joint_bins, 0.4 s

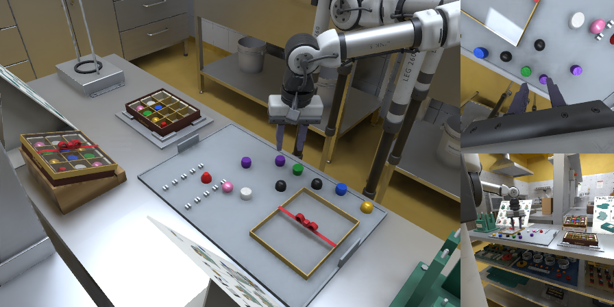R joints -74 105 96 128 81 76 86, 612 65 83, 0 0 -100, 66 -75 0, 37. Torso joints 615. Camera 1209 397 604, -59 -50 -63, -66 75 1

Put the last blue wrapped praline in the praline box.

87 125 130 115 129 130 182 85 128
